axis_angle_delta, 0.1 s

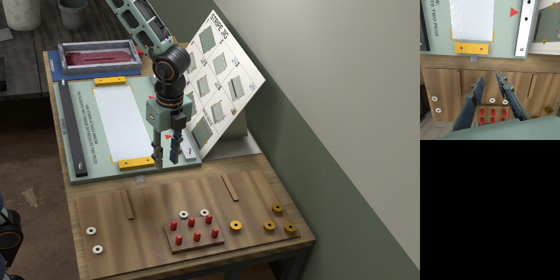R 528 -124 99, 2 0 -100, 95 32 2, 35. Base. Camera 241 -1023 943, 32 71 -63, 94 -32 12

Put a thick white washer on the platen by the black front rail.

position: 0.8 -6.1 -0.1; rotation: 0.02 0.07 -1.00 8.7
base: 0.0 0.0 0.0
